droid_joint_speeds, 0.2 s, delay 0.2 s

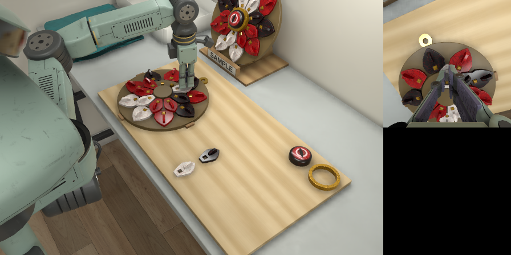R joints -69 99 82 95 81 97 3, 720 191 71, 0 0 -100, -50 -87 0, 6. Torso joints 589. Base. Camera 95 -487 787, 49 51 -71, 71 -70 -2

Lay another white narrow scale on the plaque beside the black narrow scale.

[0.00, 0.00, 0.00, 0.00, 0.00, 0.00, 0.00, 0.97, 0.000, 0.000, 0.000, 0.00]
